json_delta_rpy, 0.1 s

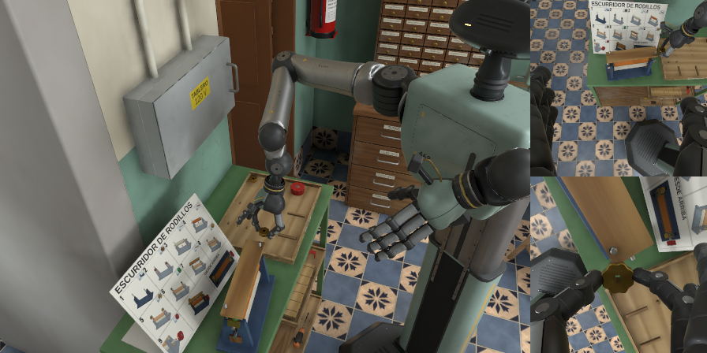R 433 -333 233, 27 3 -96, 33 -94 6, 28, tips 0 -25 145, 23 80 144, 0 21 146, -23 78 145. L 415 89 621, 40 -62 -68, -85 -53 -2, 126, tips 0 76 145, 23 -74 147, 0 -74 147, -23 -74 147. Base. Camera 890 467 1195, -39 -67 -63, -85 53 -3

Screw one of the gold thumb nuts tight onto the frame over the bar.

{"right": {"position": {"x": 0.2, "y": 0.8, "z": -0.1}, "rotation": {"roll": 0.2, "pitch": 0.2, "yaw": 0.3}, "grip": 0.11}}
